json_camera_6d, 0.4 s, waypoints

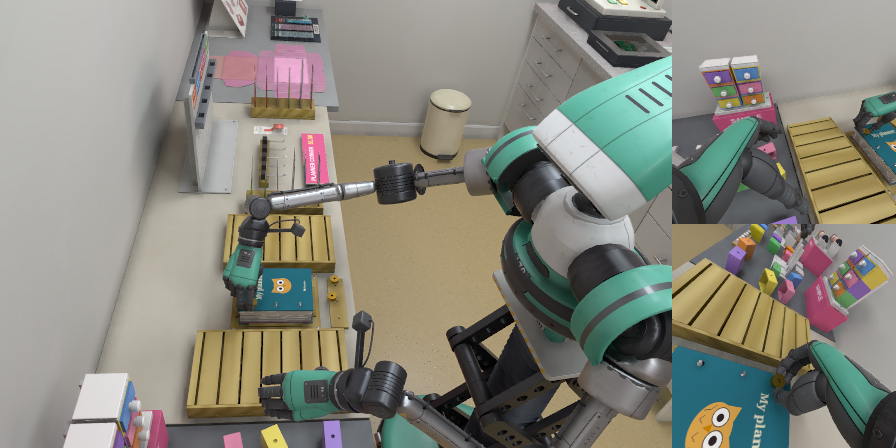R -200 176 1243, -8 74 66, -21 64 -74, 14, tips 15 34 124, 24 66 125, 6 59 125, -10 40 61, -21 39 55. L -65 279 940, -17 26 95, 98 -4 18, 96, tips 15 12 123, 21 -106 124, 4 -106 125, -13 -107 122, -28 -104 102. Base. Camera 1001, 9 -75 -65
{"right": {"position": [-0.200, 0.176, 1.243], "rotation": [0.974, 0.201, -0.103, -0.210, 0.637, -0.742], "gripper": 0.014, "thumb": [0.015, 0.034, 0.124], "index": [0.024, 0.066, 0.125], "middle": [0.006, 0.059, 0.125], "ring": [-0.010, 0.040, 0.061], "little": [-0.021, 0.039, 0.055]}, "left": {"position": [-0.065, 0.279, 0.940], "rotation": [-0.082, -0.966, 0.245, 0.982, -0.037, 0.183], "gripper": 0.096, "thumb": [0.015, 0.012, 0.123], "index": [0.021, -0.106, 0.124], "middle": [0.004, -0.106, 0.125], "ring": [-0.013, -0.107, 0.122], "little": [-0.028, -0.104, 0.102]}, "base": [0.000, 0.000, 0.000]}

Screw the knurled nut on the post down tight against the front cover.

{"right": {"position": [-0.197, 0.178, 1.242], "rotation": [0.627, 0.557, -0.545, -0.775, 0.370, -0.513], "gripper": 0.000, "thumb": [0.017, 0.048, 0.120], "index": [0.023, 0.058, 0.123], "middle": [0.006, 0.055, 0.123], "ring": [-0.010, 0.041, 0.057], "little": [-0.021, 0.041, 0.052]}, "left": {"position": [-0.065, 0.279, 0.940], "rotation": [-0.082, -0.966, 0.246, 0.982, -0.037, 0.183], "gripper": 0.096, "thumb": [0.015, 0.012, 0.123], "index": [0.021, -0.106, 0.124], "middle": [0.004, -0.106, 0.125], "ring": [-0.013, -0.107, 0.122], "little": [-0.028, -0.104, 0.102]}, "base": [0.000, 0.000, 0.000]}
